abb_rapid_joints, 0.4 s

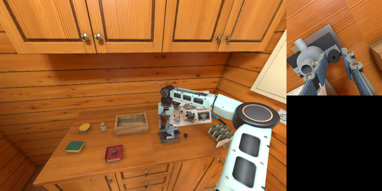R joints 47 62 85 97 -63 83 -130, 535 21 128, 0 0 -100, 7 100 0, 32. Torso joints 398. Base. Camera 11 140 662, 88 5 -48, 6 -100 0
MoveAbsJ [47.1,62.5,85.1,96.6,-62.9,82.6,-129.5], vmax, fine, tool0;
g_MoveTo 32.5;
Set_torso [398.4];
Set_base [0.0,0.0,0.0];

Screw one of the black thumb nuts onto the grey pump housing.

MoveAbsJ [47.3,64.5,86.9,96.8,-64.7,84.3,-139.0], vmax, fine, tool0;
g_MoveTo 32.0;
